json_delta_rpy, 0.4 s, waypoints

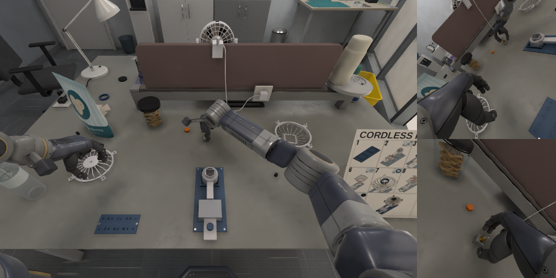R 662 11 45, -1 0 -100, 97 23 -1, 42, tips 15 18 125, 24 75 125, 6 75 126, -10 40 66, -22 40 60. L 410 345 172, 0 0 -100, -91 42 0, 50, tips 15 -14 124, 23 -79 125, 6 -79 125, -10 -40 66, -21 -39 59. Base. Head 0 48. Camera 112 1 624, 67 0 -74, 0 -100 0

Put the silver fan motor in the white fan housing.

{"right": {"position": {"x": 0.2, "y": 0.3, "z": -19.5}, "rotation": {"roll": 0.0, "pitch": -0.1, "yaw": 0.3}, "thumb": {"thumb_x": 0.2, "thumb_y": -0.1, "thumb_z": 0.0}, "ring": {"ring_x": -0.1, "ring_y": 0.1, "ring_z": -0.4}, "little": {"little_x": 0.2, "little_y": 0.0, "little_z": 0.1}}, "left": {"position": {"x": -0.1, "y": 0.0, "z": 0.1}, "rotation": {"roll": 0.1, "pitch": 0.0, "yaw": -0.2}, "thumb": {"thumb_x": 0.1, "thumb_y": 0.0, "thumb_z": 0.0}, "index": {"index_x": 0.0, "index_y": -0.2, "index_z": 0.0}, "middle": {"middle_x": 0.0, "middle_y": -0.1, "middle_z": 0.0}, "ring": {"ring_x": 0.0, "ring_y": -0.1, "ring_z": -0.2}, "little": {"little_x": -0.1, "little_y": 0.0, "little_z": 0.0}}, "base": {"forward": -0.3, "left": -0.1, "turn_left": 0.0}, "head": {"pan": -0.1, "tilt": 0.0}}
